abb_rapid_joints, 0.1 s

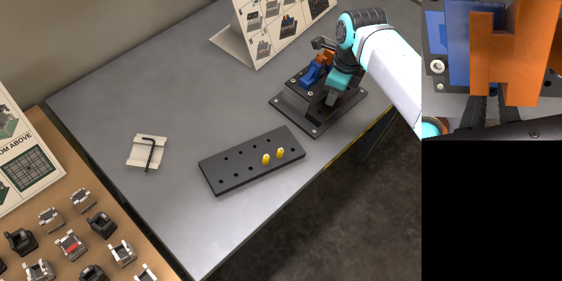R joints 46 9 95 0 76 131, 538 -489 62, 0 -1 -100, 7 -100 1, 15. Camera 428 200 823, 32 -44 -84, -81 -59 0
MoveAbsJ [45.7,8.8,94.6,-0.3,76.2,130.6], vmax, fine, tool0;
g_MoveTo 15.4;

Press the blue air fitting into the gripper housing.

MoveAbsJ [45.7,8.8,94.5,-0.2,76.3,130.6], vmax, fine, tool0;
g_MoveTo 0.3;
